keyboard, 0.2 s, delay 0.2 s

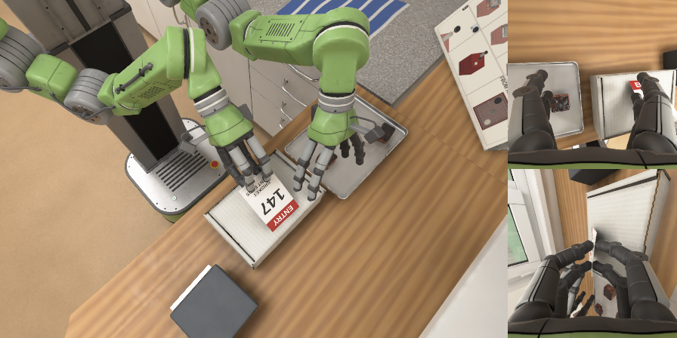R -17 514 212, 43 66 -61, -47 74 48, 2, tips 18 -5 145, 18 13 145, -18 5 146, -18 -8 146. L 133 548 241, 6 90 -44, -76 -24 -60, 126, tips 18 74 146, 18 -74 147, -18 -74 147, -18 74 147. Base. Camera 652, -4 91 42, 100 4 0

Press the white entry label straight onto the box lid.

R> a4 f13 w4 x1 L> a15 f10 s18
